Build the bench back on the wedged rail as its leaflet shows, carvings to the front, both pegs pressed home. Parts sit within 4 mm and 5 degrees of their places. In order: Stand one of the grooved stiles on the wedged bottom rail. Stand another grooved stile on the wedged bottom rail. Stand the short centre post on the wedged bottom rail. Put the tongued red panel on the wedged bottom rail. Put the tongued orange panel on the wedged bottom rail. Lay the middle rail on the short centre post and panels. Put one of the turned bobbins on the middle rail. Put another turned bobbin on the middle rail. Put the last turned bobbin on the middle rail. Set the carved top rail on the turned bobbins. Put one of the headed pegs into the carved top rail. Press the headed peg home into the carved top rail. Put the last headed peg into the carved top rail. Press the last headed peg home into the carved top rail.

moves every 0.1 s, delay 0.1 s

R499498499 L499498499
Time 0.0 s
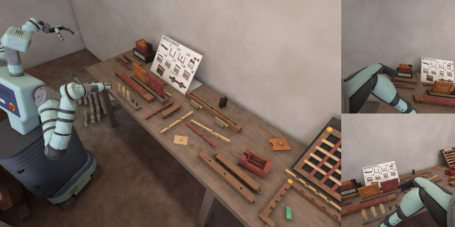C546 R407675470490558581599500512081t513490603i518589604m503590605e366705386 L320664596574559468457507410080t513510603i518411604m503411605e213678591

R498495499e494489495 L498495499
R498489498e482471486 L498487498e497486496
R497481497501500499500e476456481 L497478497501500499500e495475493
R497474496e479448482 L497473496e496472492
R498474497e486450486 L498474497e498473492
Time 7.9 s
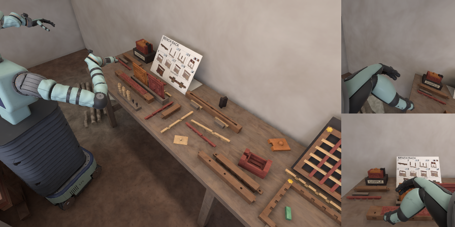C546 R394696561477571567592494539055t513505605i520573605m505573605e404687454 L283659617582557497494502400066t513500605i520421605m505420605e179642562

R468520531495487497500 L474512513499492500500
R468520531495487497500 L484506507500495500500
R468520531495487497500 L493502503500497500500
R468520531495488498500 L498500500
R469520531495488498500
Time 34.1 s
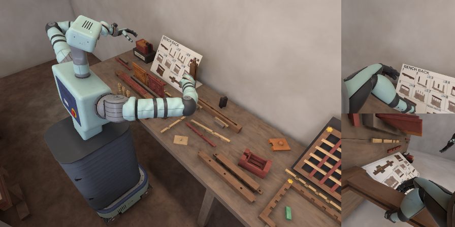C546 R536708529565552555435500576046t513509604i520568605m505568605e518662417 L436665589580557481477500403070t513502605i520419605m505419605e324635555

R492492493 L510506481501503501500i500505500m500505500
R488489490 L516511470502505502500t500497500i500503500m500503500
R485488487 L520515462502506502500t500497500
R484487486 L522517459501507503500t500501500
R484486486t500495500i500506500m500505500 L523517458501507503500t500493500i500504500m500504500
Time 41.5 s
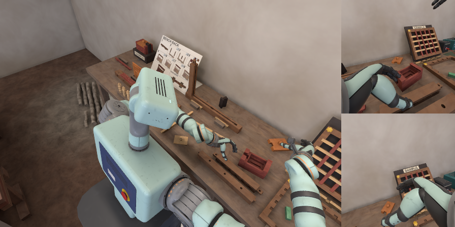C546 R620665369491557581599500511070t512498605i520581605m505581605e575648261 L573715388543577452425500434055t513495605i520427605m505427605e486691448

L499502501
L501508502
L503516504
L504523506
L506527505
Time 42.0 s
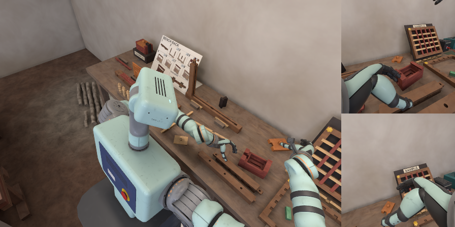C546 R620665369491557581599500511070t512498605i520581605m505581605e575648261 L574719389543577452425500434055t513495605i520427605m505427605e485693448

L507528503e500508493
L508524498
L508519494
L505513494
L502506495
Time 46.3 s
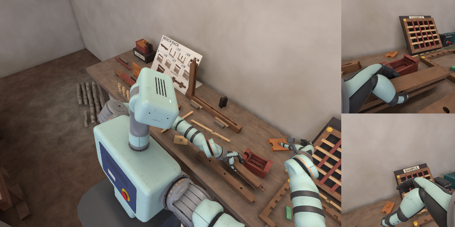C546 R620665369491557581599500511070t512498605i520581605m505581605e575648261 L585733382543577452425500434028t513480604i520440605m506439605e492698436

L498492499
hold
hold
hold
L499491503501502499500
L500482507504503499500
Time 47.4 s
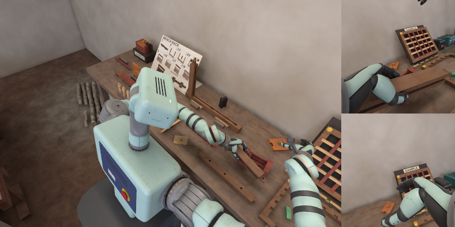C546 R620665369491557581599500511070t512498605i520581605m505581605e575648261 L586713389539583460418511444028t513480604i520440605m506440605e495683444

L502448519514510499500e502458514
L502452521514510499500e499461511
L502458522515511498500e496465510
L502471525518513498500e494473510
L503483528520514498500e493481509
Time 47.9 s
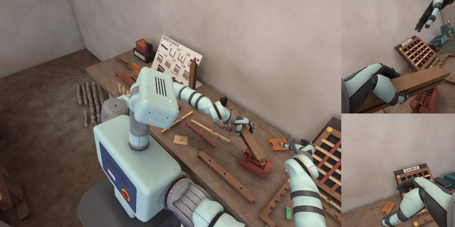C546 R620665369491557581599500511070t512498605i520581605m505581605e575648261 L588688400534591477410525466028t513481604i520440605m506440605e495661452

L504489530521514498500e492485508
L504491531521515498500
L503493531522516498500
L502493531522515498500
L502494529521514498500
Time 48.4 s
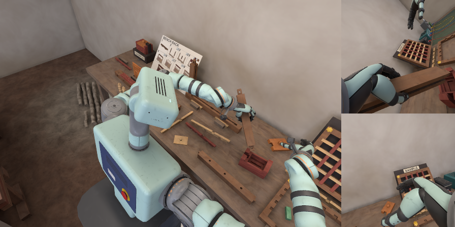C546 R620665369491557581599500511070t512498605i520581605m505581605e575648261 L591682418534594505406534505028t513481604i521440605m506440605e490652457

L502494527519514498500
L502494526518513498500
L501495524517512498500
L501495523516511498500
L501495523516511498500
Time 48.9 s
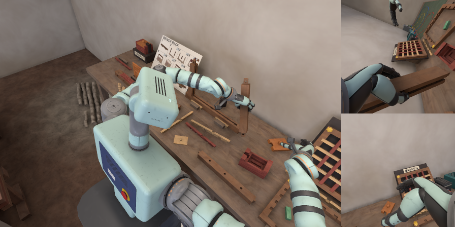C546 R620665369491557581599500511070t512498605i520581605m505581605e575648261 L593680434541586529413528541028t513481604i521440605m506440605e486648460

L501495522516511499500
L501494522517511499500
L501495523517511498500
L501498523515511498500
L503505520512509499500
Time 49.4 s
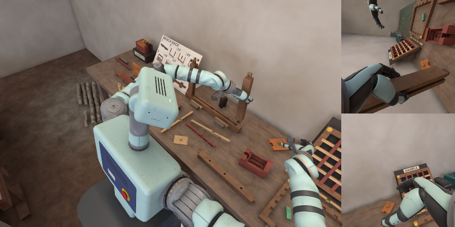C546 R620665369491557581599500511070t512498605i520581605m505581605e575647261 L594678448551574544425513565028t514481604i521440605m506440605e484646461

L504514517510507499500
L506524512
L506531508502501500500
L504530505
L501523502
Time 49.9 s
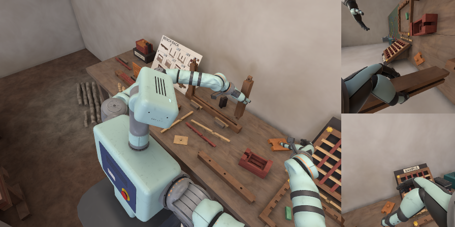C546 R620665369491557581599500511070t512498605i520581605m505581605e575647261 L598689456557567548433503574028t514481604i521440605m506440605e486654460

L499514500
L498506500e503503498
L498501499
hold
hold
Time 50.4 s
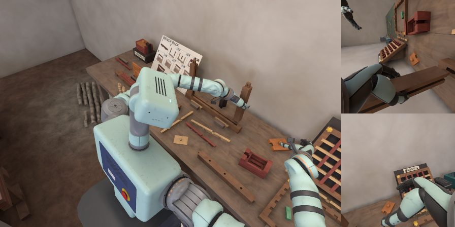C546 R620665369491557581599500511070t512498605i520581605m505581605e575647261 L599697457557566549433503574028t514481604i521440605m506440605e487658459

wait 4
L497498499
hold
hold
hold
L497499499
L497500499
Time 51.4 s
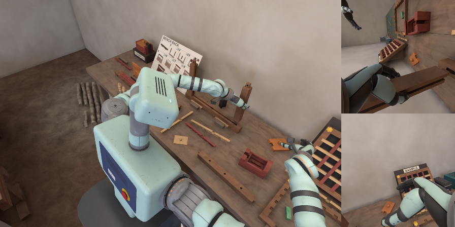C546 R620665369491557581599500511070t512498605i520581605m505581605e575647261 L599698457557566549433503574028t514481604i521440605m506440605e487658459

L497502500
L497504500
L497504500500501499500
L498504500
L498504499500500500500
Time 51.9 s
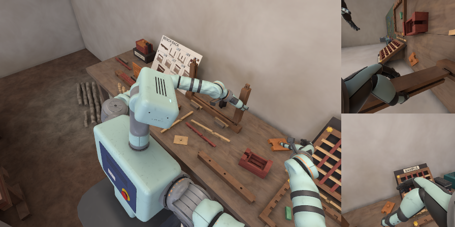C546 R620665369491557581599500511070t512498605i520581605m505581605e575647261 L599700457558566548433504574028t514481604i521440605m506440605e487660459

L498503499
L498501499
L497499499
hold
hold
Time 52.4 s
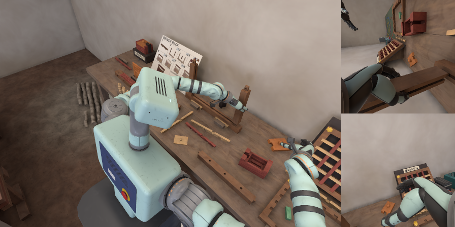C546 R620665369491557581599500511070t512498605i520581605m505581605e575647261 L599702457557566548433504574028t514481604i521440605m506440605e487661459

L498498499
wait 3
L498499499
L498500499
L498503499
L499506499501500501500
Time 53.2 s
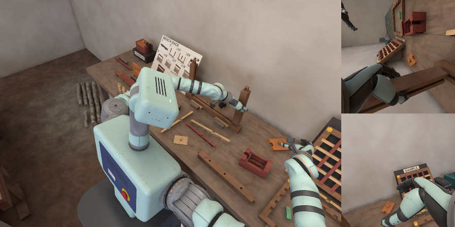C546 R620665369491557581599500511070t512498605i520581605m505581605e575647261 L599703457557566548433504574028t514481604i521440605m506440605e487662459

L499507499
L499506499
L498504499
L498502499500500500500
hold
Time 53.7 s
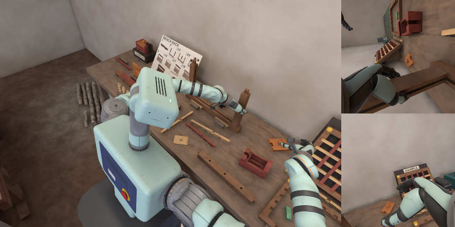C546 R620665369491557581599500511070t512498605i520581605m505581605e575647261 L599708457557567549433502574028t514481604i521440605m506440605e488664458

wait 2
L498499499t501486497i499508498m499508498
Lt500495499i500503499m500503499
Lt500501500i500499500m500499500
Lt500501500i500499500m500499500
Lt500501500i500498500m500498500
Lt500501500i500498500m500498500
Lt500505500i500494500m500495500
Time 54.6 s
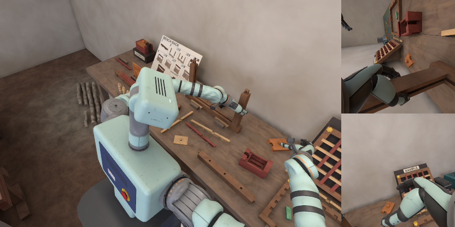C546 R620665369491557581599500511070t512498605i520581605m505581605e575648261 L599708457556567549433502574033t513483604i521438605m506437605e488664457

Lt500508500i500494500m500494500
Li499495500
Lt500503500m500498500
hold
L496496498
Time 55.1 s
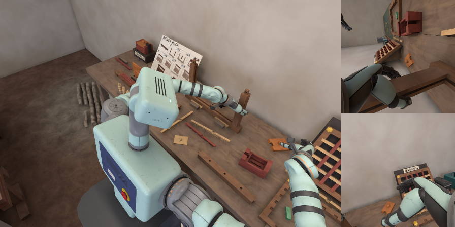C546 R620665369491557581599500511070t512498605i520581605m505581605e575647261 L599708457556567549433502574046t513491604i520431605m506431605e488664457

L493493496
L490488493
L487485491
L485483489
L484483489t500502500i500498500m500497500
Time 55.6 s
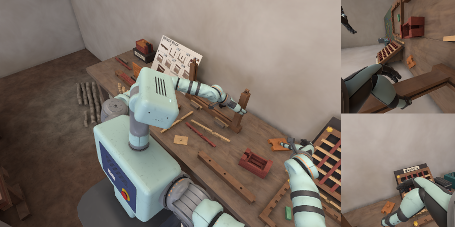C546 R620665369491557581599500511070t512498605i520581605m505581605e575647261 L595703454557566549433502574046t513490604i520431605m506431605e485662460

L484484489t500505500i500495500m500495500
L484485490501502501500
L482490495504505503500e491484506
L480496500506509505500
L478502504508512508500
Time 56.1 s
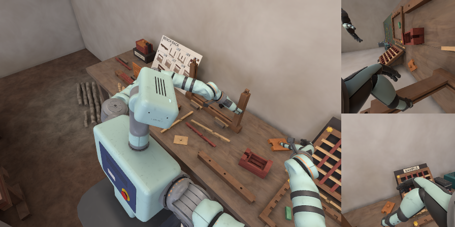C546 R620665369491557581599500511070t512498605i520581605m505581605e575648261 L587697449557566549437497578055t513495604i520427605m506427605e479656465

L477506507510514509500
L476506509511515510500
L476506509511515510500
L477507508511515510500
L476507508511515510500
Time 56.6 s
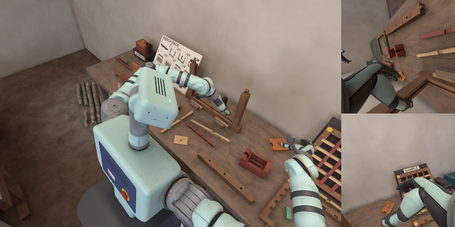C546 R620665369491557581599500511070t512498605i520581605m505581605e575648261 L574700453559567546463471588056t513495604i520426605m506427605e472650468

L476507509511515510500
L475507509512516510500
L473508510513517511500
L470509512514519513500
L468510512515521514500
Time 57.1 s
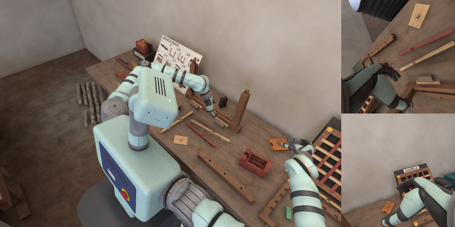C546 R620665369491557581599500511070t512498605i520581605m505581605e575648261 L561705458559568544498447585056t513495604i520426605m506427605e467649470

L467510513516521514500
L467510513517521514500
L467510512517522515500
L466511512516522515500
L466511513516521514500e494493501
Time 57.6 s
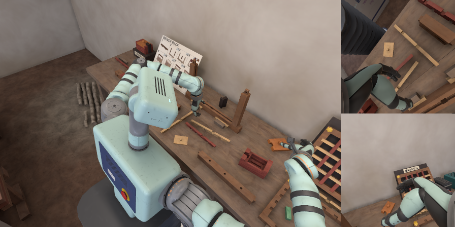C546 R620665369491557581599500511070t512498605i520581605m505581605e575648261 L543711464558571540546431556056t513495604i520426605m506427605e462646471

L467510513517522514500
L467510513517522515500
L466510513516521515500
L466511512516521515500
L467511512517522514500
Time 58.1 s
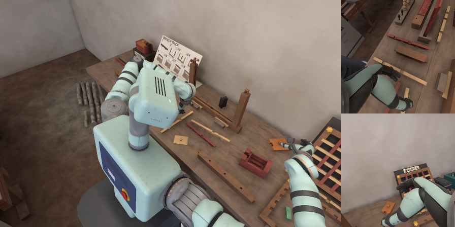C546 R620665369491557581599500511070t512498605i520581605m505581605e575648261 L524718471555574539578438509056t513495604i520426605m506427605e456643472

L467511513517522514500
L466511512517521515500
L466511512517521514500
L467510512516521514500
L467510512516521514500
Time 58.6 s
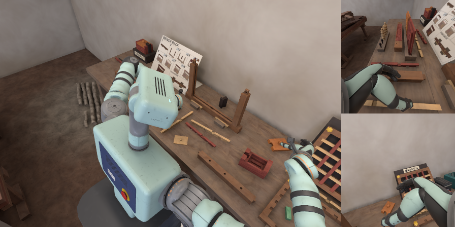C546 R620665369491557581599500511070t512498605i520581605m505581605e575648261 L506724477552576540584465458056t513495604i520426605m506427605e449645474

L468511512516521513500
L472512512515519512500
L483515512511514509500
L494518512507508506500
L501515509503504503500
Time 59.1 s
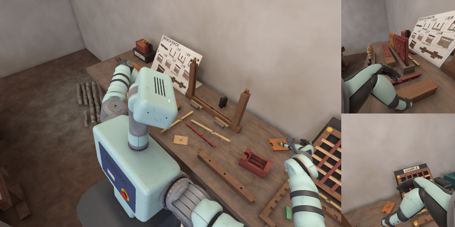C546 R619665369491557581599500511070t512498605i520581605m505581605e575648261 L493732484549577542568497427056t513495604i520426605m506427605e441650475

L504508505501501500500
L502503502
L500500501
L499499500
hold
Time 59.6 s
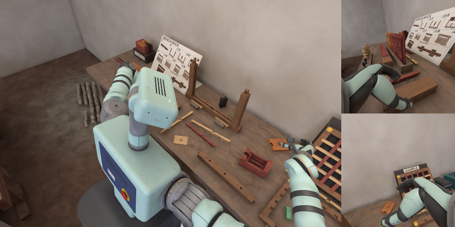C546 R620665369491557581599500511070t512498605i520581605m505581605e575648261 L494736486548576543566500425056t513495604i520426605m506427605e443654475

hold
hold
hold
L500499500
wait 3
L502502501
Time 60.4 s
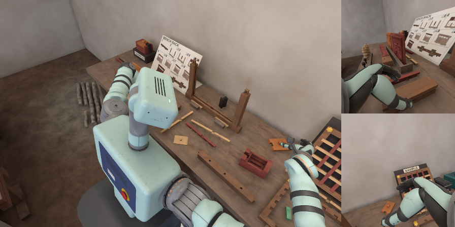C546 R620665369491557581599500511070t512498605i520581605m505581605e575648261 L494736486548576543566500425056t513495604i520426605m506427605e443654475

L505506503t500496500i500503500m500503500
L508512506t500495500i500502500m500502500
L510516509500500501500t500488500i500505500m500505499
L509514508t500497500i500501500m500501500
L507511506t500502500i500501500
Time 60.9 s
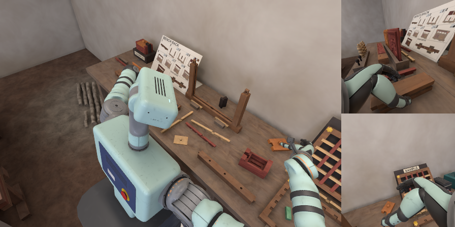C546 R620665369491557581599500511070t512498605i520581605m505581605e575648261 L499743490548577543566501425045t513488604i520430605m506430605e448658475

L504507504
L502503502
hold
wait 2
Lt500495500i500505500m500505500
hold
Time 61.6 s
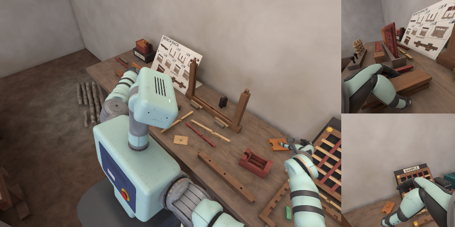C546 R620665369491557581599500511070t512498605i520581605m505581605e575648261 L501746491548577543566500425049t513491604i520430605m506430605e450661474

Lt500495500i500505500m500505500
Lt500496500i500505500m500505500
Lt500496500i500505500m500505500
Lt500496500i500505500m500505500
Lt500496500i500505500m500501500
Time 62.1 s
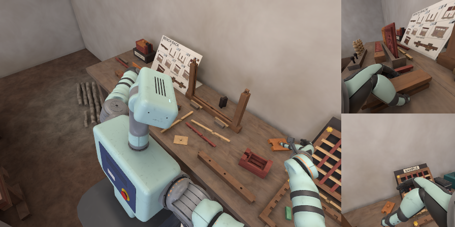C546 R620665369491557581599500511070t512498605i520581605m505581605e575648261 L501746491548577543566500425035t513485604i520438605m506437605e450661474

Lt499500500i500501500m500501500
Lt500493499i500503499m500504499
Lt501486497i499506498m500508497
Lt501481495i499509498m499510497
hold
L499499500t500482495i500508498m499510497
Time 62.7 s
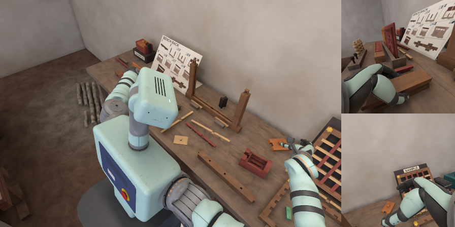C546 R620665369491557581599500511070t512498605i520581605m505581605e575648261 L501746491548577543566500425028t514482604i519442605m506439605e450660474

Lt500483496m500511497
L499496500
L499493500i499508498
L499488500
L499482499
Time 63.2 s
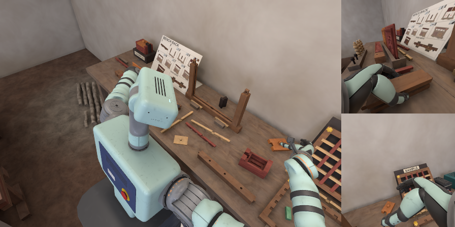C546 R620665369491557581599500511070t512498605i520581605m505581605e575648261 L501745492548577543566500425027t513481604i520442605m506440605e450660474

L499477499
L499473500
L499476500
L499483499
L500489500
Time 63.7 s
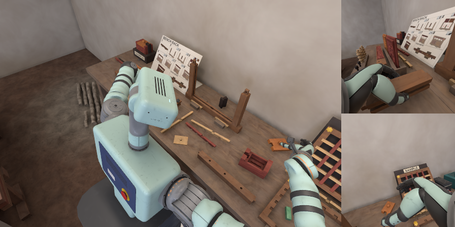C546 R620665369491557581599500511070t512498605i520581605m505581605e575648261 L501733491548577543566500425027t513481604i520442605m506440605e446652475

hold
hold
hold
L502497499498497498500
L506496499495493495500
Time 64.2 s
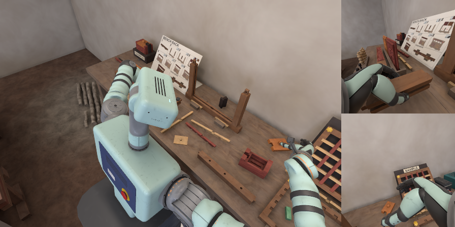C546 R620665369491557581599500511070t512498605i520581605m505581605e575648261 L501731491548577543567500426027t513481604i520442605m506440605e445651475

L512494500490487491500
L517492500487482488500
L520491500485480487500
L521491500484479486500
L521490500484479485500e509494498
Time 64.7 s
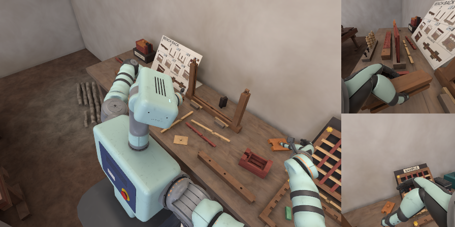C546 R620665369491557581599500511070t512498605i520581605m505581605e575648261 L510728492551576541583470453027t513481604i520442605m506440605e448649474

L520490499484479485500
L520491499484478485500
L521491500484479485500
L521491500484479485500
L520491500484479485500
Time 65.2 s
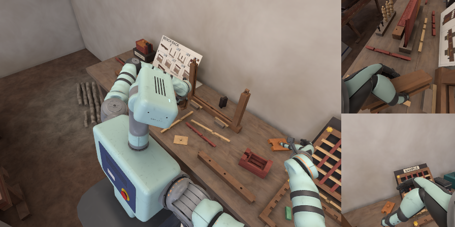C546 R620665369491557581599500511070t512498605i520581605m505581605e575648261 L523724492555573541579439502027t513481604i520442605m506440605e452647474

L520491500484479485500
L520491500484479485500
L520491500484479485500
L521491499484479485500
L521491499484479485500
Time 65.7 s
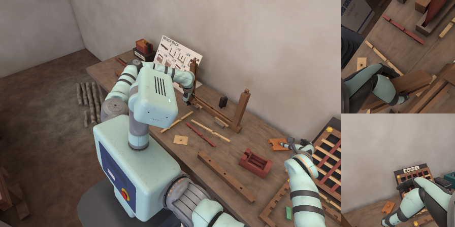C546 R620665369491557581599500511070t512498605i520581605m505581605e575648261 L535719492558569543548428551027t513481604i520442605m506440605e454649473

L520491500484479485500
L520491500485479485500e504506500
L520491499485479485500
L520491499484479485500
L520491499484479485500
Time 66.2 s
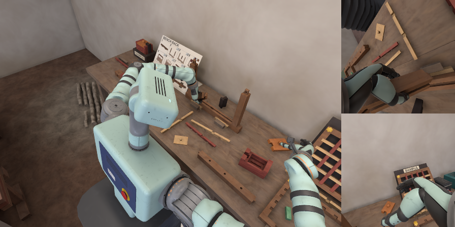C546 R620665369491557581599500511070t512498605i520581605m505581605e575648261 L548715493559566547500442582027t513481604i520442605m506440605e456653473

L520492499484479485500
L521492499484479485500
L521492499485478485500
L520492498485479485500e507504499
L519493498485480486500e507503498
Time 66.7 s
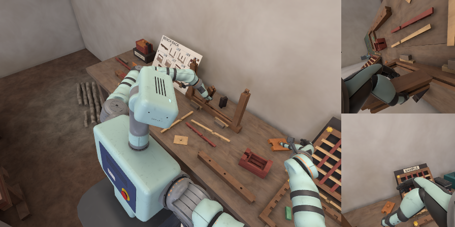C546 R620665369491557581599500511070t512498605i520581605m505581605e575647261 L561711493557564551452476584027t513481604i520442605m506440605e457658473

L517495499487482487500
L511501498491487491500
L505507498495493495500
L502508499498497497500
L500506499
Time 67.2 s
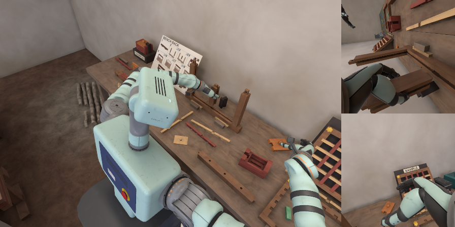C546 R620665369491557581599500511070t512498605i520581605m505581605e575647261 L568712493555564554430501571027t513481604i520442605m506440605e460660472

hold
L498500499
L498499499
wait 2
Li500507499m499511496
hold
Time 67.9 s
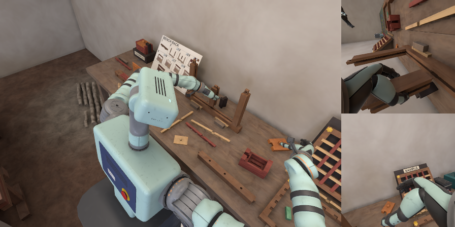C546 R620665369491557581599500511070t512498605i520581605m505581605e575647261 L568714493555564554430501571027t513481604i520442605m506440605e460662472

L498498499
hold
L498497499
hold
hold
